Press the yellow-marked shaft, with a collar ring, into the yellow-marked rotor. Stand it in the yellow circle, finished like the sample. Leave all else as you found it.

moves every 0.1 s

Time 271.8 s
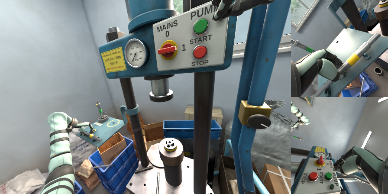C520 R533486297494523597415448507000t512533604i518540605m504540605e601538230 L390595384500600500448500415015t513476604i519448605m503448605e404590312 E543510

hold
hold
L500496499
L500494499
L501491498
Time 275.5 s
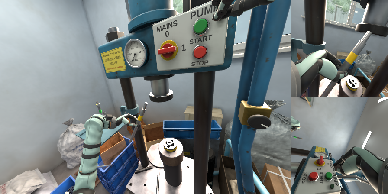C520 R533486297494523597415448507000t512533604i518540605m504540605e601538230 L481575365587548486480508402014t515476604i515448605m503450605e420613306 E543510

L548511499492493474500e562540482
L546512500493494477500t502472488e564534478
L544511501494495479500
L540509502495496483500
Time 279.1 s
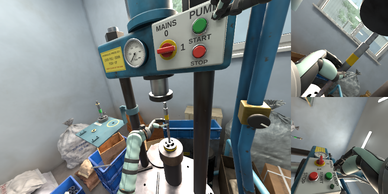C520 R532485296494523597415448507000t512533604i518540605m504540605e600537230 L519586372600501494494503400015t511476604i516448605m503448605e456630293 E543510

Lt506472489
hold
hold
hold
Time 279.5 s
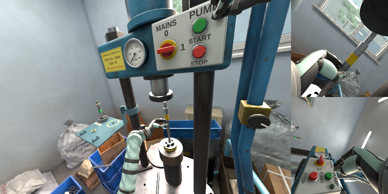C520 R532485296494523597415448507000t512533604i518540605m504540605e600537230 L519586372600501494494503400015t512476604i516448605m503448605e456629293 E543510

hold
L500497498
L500498498
hold
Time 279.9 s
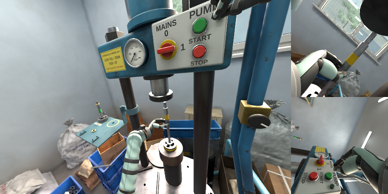C520 R532485296494523597415448507000t512533604i518540605m504540605e600537230 L519586372600501494494503400015t512476604i516448605m503448605e456630293 E543510

L500498498
L500499498
L500501498
L500502498
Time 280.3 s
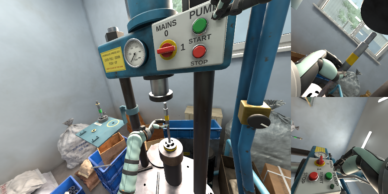C520 R532485296494523597415448507000t512533604i518540605m504540605e600537230 L519587372600501494494503400015t512476604i516448605m503448605e456630292 E543510

L500502498
L500503499
L500505499t503473488
L500497499
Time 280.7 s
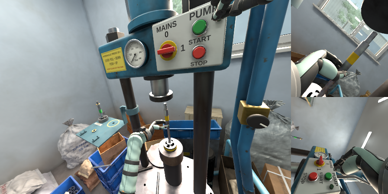C520 R532485297494523597415448507000t512533604i518540605m504540605e601538230 L519588372600501494494504400015t515475604i516448605m503448605e456630292 E543510

hold
hold
hold
hold
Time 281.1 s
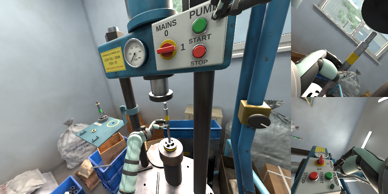C520 R532485297494523597415448507000t512533604i518540605m504540605e600537230 L519587372600501494494503400015t514475604i516448605m503448605e455630292 E543510

hold
L500493499
L500490499
L500491498
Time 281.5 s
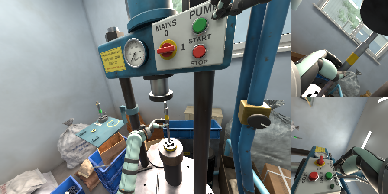C520 R532485297494523597415448507000t512533604i518540605m504540605e600537230 L519586372600501494494503400015t513475604i516448605m503448605e455630293 E543510

hold
Lt502473489
hold
hold
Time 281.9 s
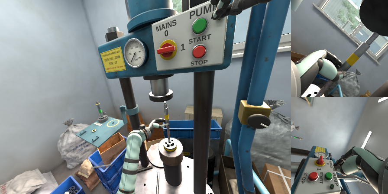C520 R532485296494523597415448507000t512533604i518540605m504540605e600537230 L519585372600501494494503400015t512475604i516448605m503448605e455629293 E543510

hold
hold
hold
hold
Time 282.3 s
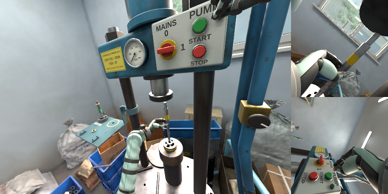C520 R532485296494523597415448507000t512533604i518540605m504540605e600537230 L519585372600501494494503400015t511475604i516448605m503448605e455629293 E543510

hold
hold
hold
hold
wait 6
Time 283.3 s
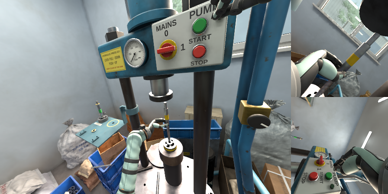C520 R532485296494523597415448507000t512533604i518540605m504540605e600537230 L519585372600501494494503400015t511475604i516448605m503448605e455629293 E543510

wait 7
Lt505473488
hold
L500497498499500500500
hold
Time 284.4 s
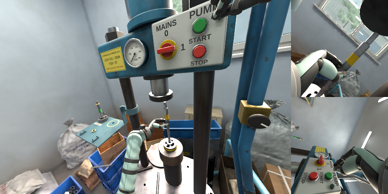C520 R532485296494523597415448507000t512533604i518540605m504540605e600537230 L519585372600501494494502400015t512475604i516448605m503448605e455629293 E543510

hold
L500497498499500501500
hold
hold
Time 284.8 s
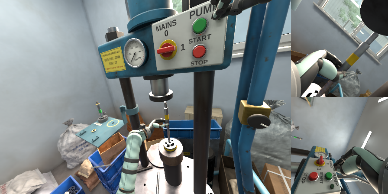C520 R532485296494523597415448507000t512533604i518540605m504540605e600537230 L519586372600502494494501400015t512475604i516448605m503448605e455629294 E543510

hold
L500497498499500500500
hold
hold
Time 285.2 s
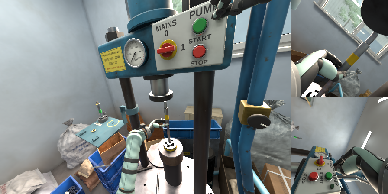C520 R532485296494523597415448507000t512533604i518540605m504540605e600537230 L519586372600502494494500400015t512475604i516448605m503448605e455629294 E543510

hold
L500497498
L500498498
hold
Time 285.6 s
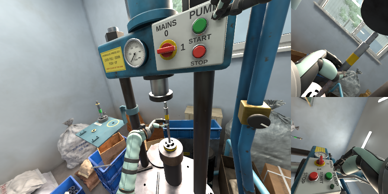C520 R532485296494523597415448507000t512533604i518540605m504540605e600537230 L519586372600502494494500400015t512475604i516448605m503448605e455629294 E543510

hold
L500498499
hold
L499499498
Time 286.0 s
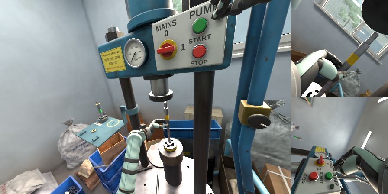C520 R532485296494523597415448507000t512533604i518540605m504540605e600537230 L519586372600502494494500400015t512475604i516448605m503448605e455629294 E543510

L499501498
L500502498
L500502498
L500503498
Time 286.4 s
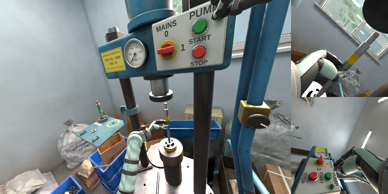C520 R532485297494523597415448507000t512533604i518540605m504540605e600537230 L519588372600502494494500400015t513475604i516448605m503448605e455630293 E543510

L500497499500500500500t502473489m501510495
L500497500
hold
hold
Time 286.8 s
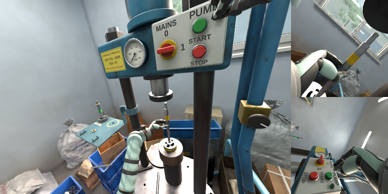C520 R532485297494523597415448507000t512533604i518540605m504540605e600537230 L519587372600502494494500400015t513475604i516448605m504448605e455630293 E543510

hold
hold
hold
L500494499
L500491499
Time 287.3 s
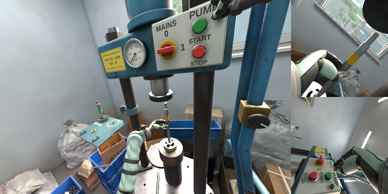C520 R532485297494523597415448507000t512533604i518540605m504540605e600537230 L519587372600502494494500400015t512476604i516448605m504448605e455630293 E543510

hold
hold
hold
hold
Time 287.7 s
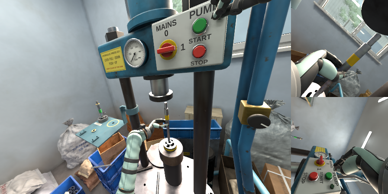C520 R532485296494523597415448507000t512533604i518540605m504540605e600537230 L519586372600502494494500400015t511475604i516448605m504447605e455629294 E543510

hold
hold
hold
hold
